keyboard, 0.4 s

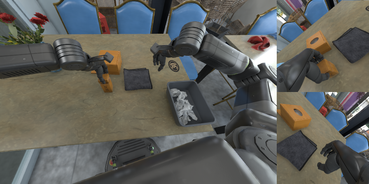R 119 351 374, 0 100 -1, -28 1 96, 30, tips 15 24 124, 21 69 125, 4 69 125, -13 69 122, -28 71 109. L -164 389 318, 8 99 -9, 4 -9 -99, 44, tips 15 -16 124, 22 -75 126, 4 -75 125, -12 -74 122, -27 -88 110. Base. Camera 497, 4 86 51, 100 -4 0

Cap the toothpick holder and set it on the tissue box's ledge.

R> x1 L> d2 f3 s2 i4 j5 x15
